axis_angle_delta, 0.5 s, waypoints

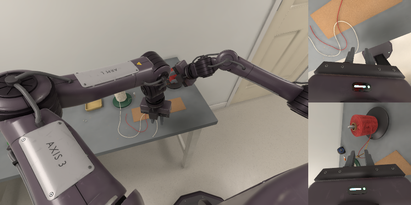R 674 24 925, 60 47 -65, -48 -43 -76, 28. L 466 145 888, 0 0 -100, -46 -89 1, 30. Base. Camera 123 195 1425, 64 -8 -76, -21 -97 -7

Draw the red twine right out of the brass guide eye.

right position: 1.4 0.8 -1.3; rotation: 0.07 -0.85 -0.52 0.1
left position: 0.0 0.0 0.0
base: 0.0 0.0 0.0
